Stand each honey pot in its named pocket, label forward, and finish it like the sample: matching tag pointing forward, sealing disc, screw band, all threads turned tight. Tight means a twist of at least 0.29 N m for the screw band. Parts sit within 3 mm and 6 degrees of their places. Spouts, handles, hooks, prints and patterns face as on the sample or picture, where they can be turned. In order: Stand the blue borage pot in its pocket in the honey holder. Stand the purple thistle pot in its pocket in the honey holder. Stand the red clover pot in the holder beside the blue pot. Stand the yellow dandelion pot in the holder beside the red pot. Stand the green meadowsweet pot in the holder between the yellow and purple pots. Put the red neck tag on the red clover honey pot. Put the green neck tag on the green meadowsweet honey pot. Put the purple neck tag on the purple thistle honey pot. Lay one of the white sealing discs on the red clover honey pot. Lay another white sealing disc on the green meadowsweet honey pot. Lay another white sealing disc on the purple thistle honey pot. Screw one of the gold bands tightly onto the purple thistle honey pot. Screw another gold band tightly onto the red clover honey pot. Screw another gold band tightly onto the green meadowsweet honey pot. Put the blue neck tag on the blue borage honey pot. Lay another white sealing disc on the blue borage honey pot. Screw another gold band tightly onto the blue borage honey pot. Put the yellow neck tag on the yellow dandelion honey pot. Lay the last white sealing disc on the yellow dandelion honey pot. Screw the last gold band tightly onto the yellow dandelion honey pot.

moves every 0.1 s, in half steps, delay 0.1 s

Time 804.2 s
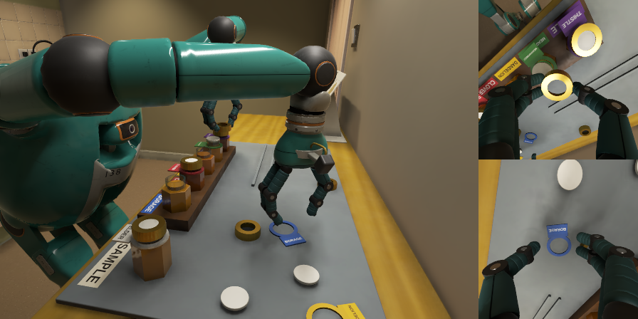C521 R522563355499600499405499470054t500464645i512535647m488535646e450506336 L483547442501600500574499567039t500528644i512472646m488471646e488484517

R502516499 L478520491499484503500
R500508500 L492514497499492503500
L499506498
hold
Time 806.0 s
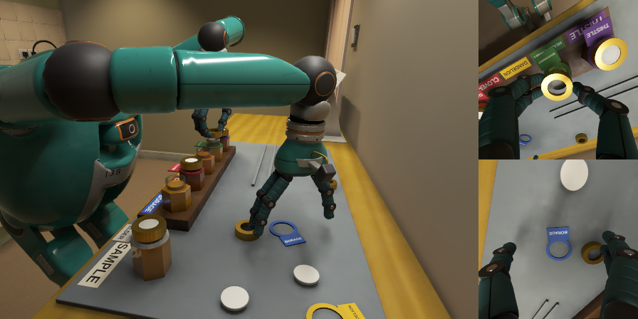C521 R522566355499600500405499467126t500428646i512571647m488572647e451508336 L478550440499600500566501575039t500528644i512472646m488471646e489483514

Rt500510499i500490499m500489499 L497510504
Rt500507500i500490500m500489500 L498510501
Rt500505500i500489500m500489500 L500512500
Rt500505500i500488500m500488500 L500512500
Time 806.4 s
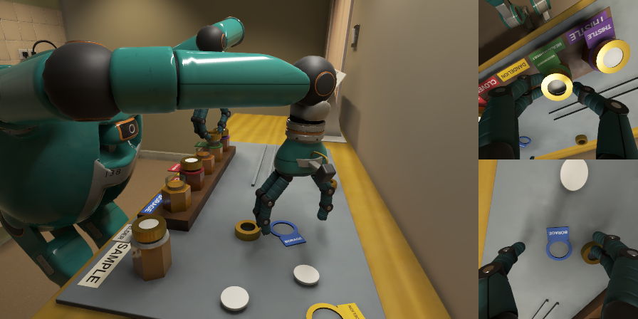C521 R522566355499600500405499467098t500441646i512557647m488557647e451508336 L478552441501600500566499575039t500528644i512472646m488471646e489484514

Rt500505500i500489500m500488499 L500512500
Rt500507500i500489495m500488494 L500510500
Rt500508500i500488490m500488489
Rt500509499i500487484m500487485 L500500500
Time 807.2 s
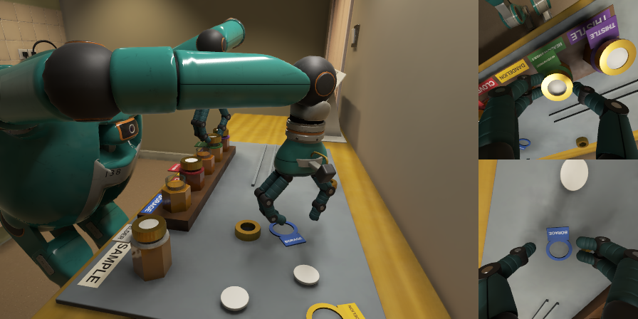C521 R522566355499600500405499467056t500459640i512532631m488533632e451508336 L478554440500600500566500575039t500528644i512472646m488471646e490485513

Rt500506498i500498499m500499499
Rt500503503i500495498m500495498
Rt500495505i500499500m500499499
Rt500500497m500500499
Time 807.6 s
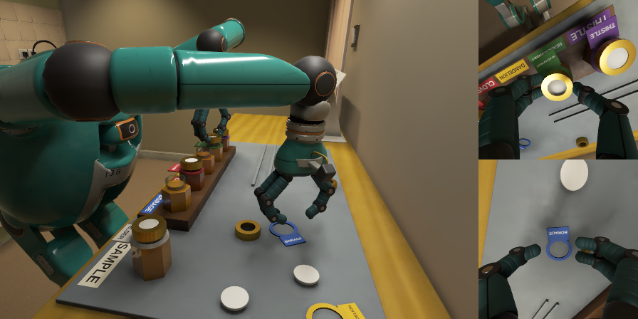C521 R522566355499600500405499467046t500467636i512529630m488530630e451508336 L478554440500600500566500575039t500528644i512472646m488471646e490485513

Rt500503495i500500501m500499500 L501500502500518500500
Rt500510493i500495498m500494498 L503502501500560500500
Rt500502496i500501500m500500501 L502502499502596499500
L500502500503610501500
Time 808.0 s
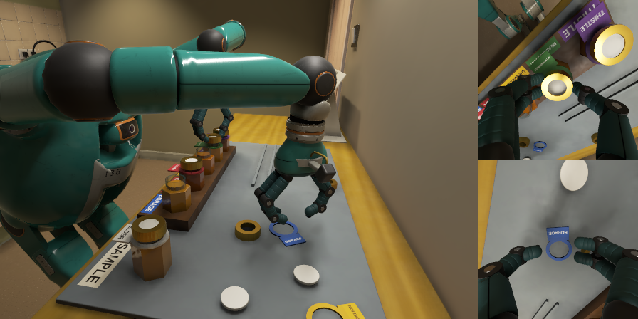C521 R522566355499600500405499467040t500471631i512528630m488528629e451508336 L478554440500600499585500552039t500528644i512472646m488471646e490486514

Rm500504501 L500502500503612501500e507514496
Rm500502500 L500502500502612499500
L499502498500612500500
L500504500501612502500
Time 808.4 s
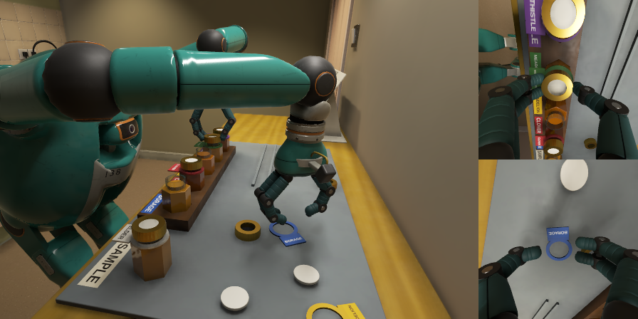C521 R522566355499600500405499467045t500469630i512531630m488531631e451508336 L478554440500600500596500472039t500528644i512472646m488471646e492490513

L500504500501612502500e507518496
L498502501502612499500
L498502501502612499500
L498504501501612502500
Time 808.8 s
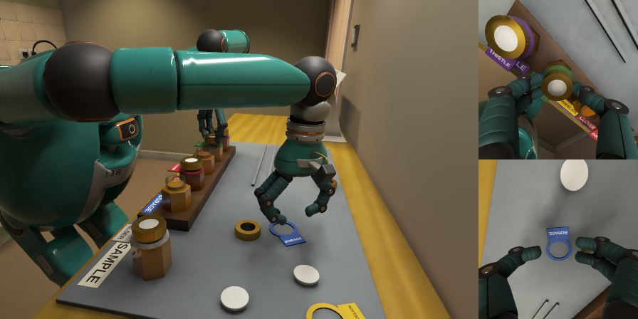C521 R522566355499600500405499467045t500468630i512531630m488531631e451508336 L478554440501600500544500410039t500528644i512472646m488472646e494494513

L498504501501612502500e506516499
L498504501500612500500
L496504502500612500500
L497504504503612501500
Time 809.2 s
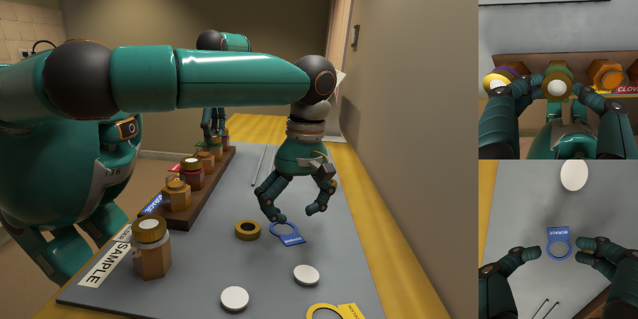C521 R522566355499600500405499467045t500468630i512531630m488531631e451507336 L478554440501600499463500407039t500528644i512472646m488472646e495498513

L499504503503612501500e505516497
L499504503501612502500
L499504503501612502500
L500504504501612502500
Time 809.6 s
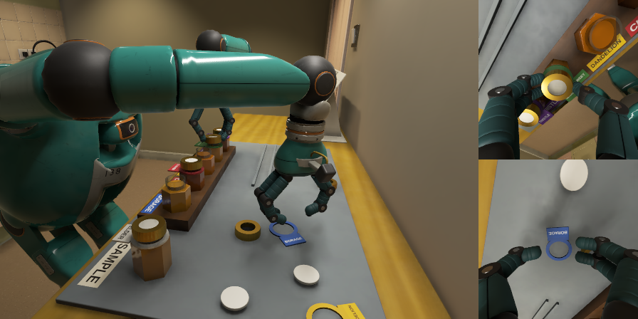C521 R522566355499600500405499467045t500468630i512531630m488531631e451508336 L477554440500600500406500465039t500528644i512472646m488472646e497502512

L500504504501612502500e504516498
L500504504503612501500
L500504504503612501500
L502504504501612502500e504522500
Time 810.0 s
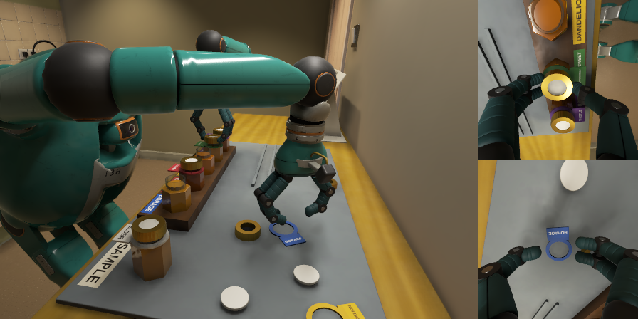C521 R522566355499600500405499467045t500468630i512531630m488531631e451508336 L477555440501600500411501546039t500528644i512472646m488471646e498507511

L501504502501612502500
L500504504503612501500e504516498
L502504504503608501500
L502504504503594501500
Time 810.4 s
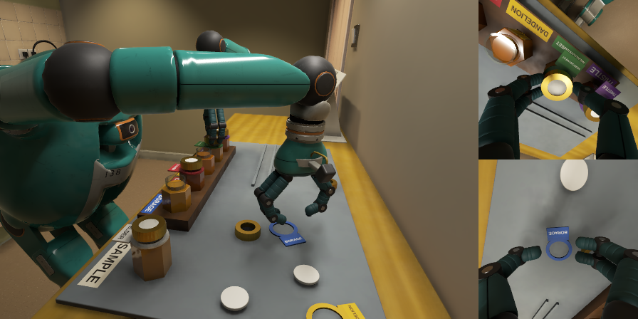C521 R522566355499600500405499467045t500468630i512531630m488531631e451508336 L478555440501600499474501596039t500528644i512472646m488471646e499511511

L502504504503572501500
L501504502503538501500
hold
hold
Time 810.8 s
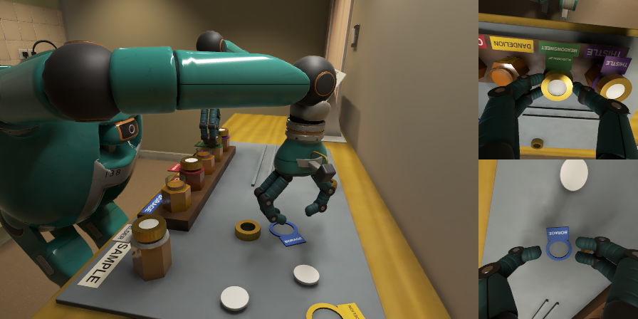C521 R522566355499600500405499467045t500468630i512531630m488531631e451508336 L478555440501600499517501599039t500528644i512472646m488471646e499514510

L500500500500500500500
hold
hold
hold
Lt500472490m500524492
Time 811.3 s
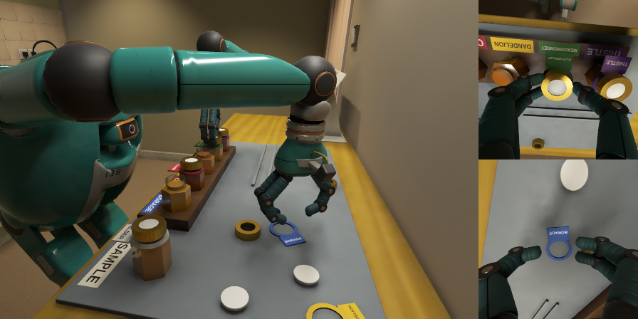C521 R522566355499600500405499467045t500468630i512531630m488531631e451508336 L478555440501600499517501599039t500528644i512472646m488471646e499514510

Lt500486496i500512497m500512497
Lt500501500i500500501m500500501
Lt500501500i500498500m500498500
Lt500502500i500497500m500497500
Lt500503500i500496500m500497500
Li500497500m500497500
hold
Lt500502500
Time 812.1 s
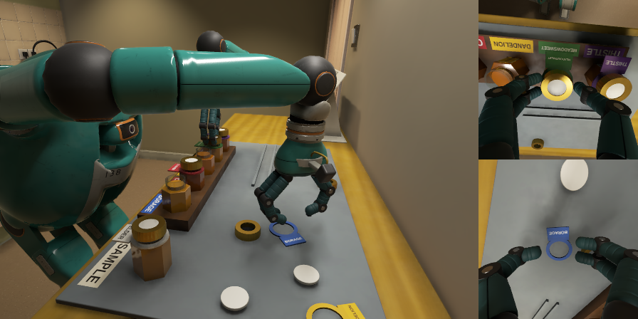C521 R522566355499600500405499467045t500468630i512531630m488531631e451508336 L478555440501600499517501599048t500532645i512468647m488467647e499514510

L500500500500472500500i500499500
L500502500500430500500t500502500
L500502500500404500500
L499500498500398500500e497482504
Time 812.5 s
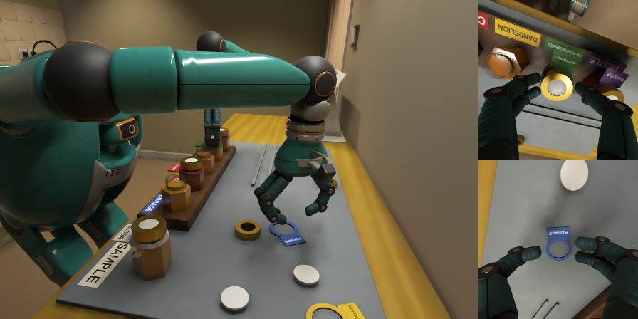C521 R522566355499600500405499467045t500468630i512531630m488531631e451508336 L478555440500600500483500599051t500534645i512467647m488466647e499513510

L499498498500398500500t500501501
L499498498500398500500
L499500498499396498500e495476504
L500500500499396498500
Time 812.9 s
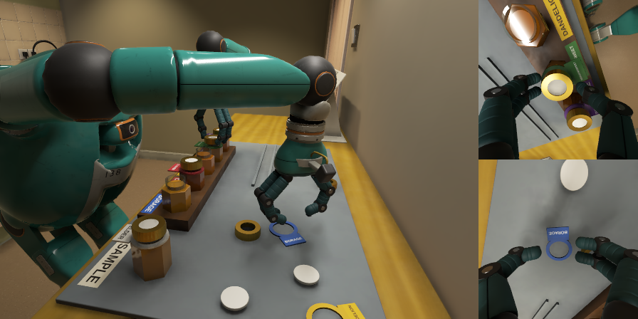C521 R522566355499600500405499467045t500468630i512531630m488531631e451508336 L477555440500600500420500560052t500535646i512467647m488466647e499510510

L500500500499396498500
L499500498500398500500
L499500498500398500500
L500500500499396498500e494478505
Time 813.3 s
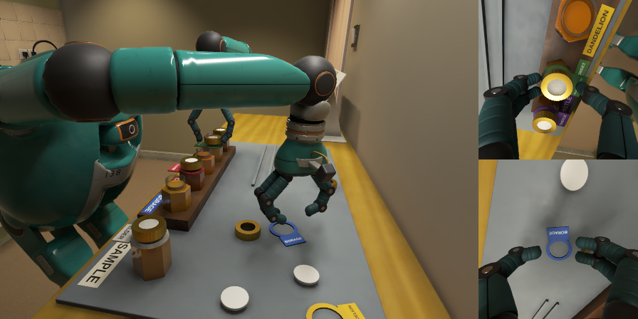C521 R522566355499600500405499467045t500468630i512531630m488531631e451508336 L477555440500600500401500487052t500535646i512467647m488466647e498506511

L500500500499396498500
L500498500499396498500
L501498497499398498500
L502500499499398498500e495480503
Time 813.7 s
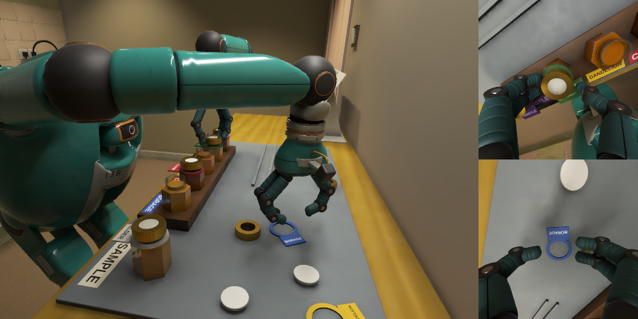C521 R522566355499600500405499467045t500468630i512531630m488531631e451508336 L477555440501600500438501422052t500535646i512467647m488466647e497502512

L502500499497396499500
L502500499497396499500
L500502500500398500500e495484503
L502500499500398500500
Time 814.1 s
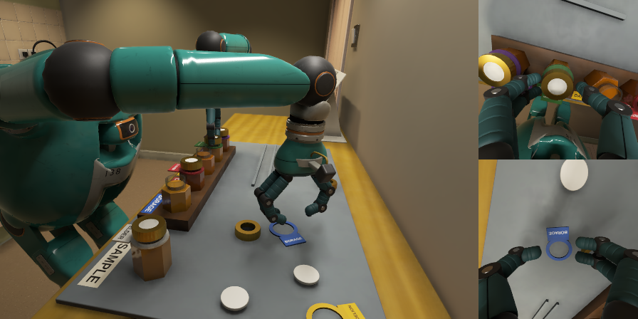C521 R522566355499600500405499467045t500468630i512531630m488531631e451508336 L478555439500600500510500400052t500535646i512467647m488466647e495498512

L500500500500424500500
L500498500500466500500
L501500502500492500500
hold
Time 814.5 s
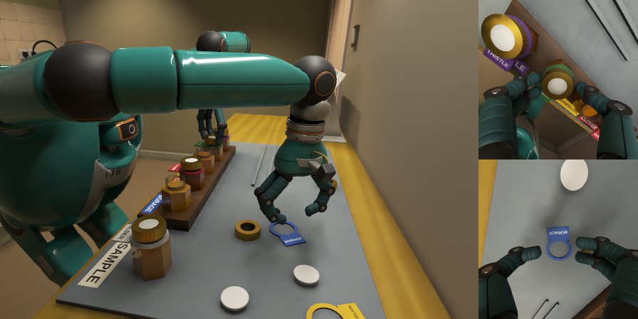C521 R522566355499600500405499467045t500468630i512531630m488531631e451508336 L478555439500600500551500414052t500535646i512467647m488466647e495496512

Lt500499500i500501500m500501500
Lt500494500i500505500m500505500
hold
Lt500494500i500505500m500505500
Lt500497500i500501500m500505500
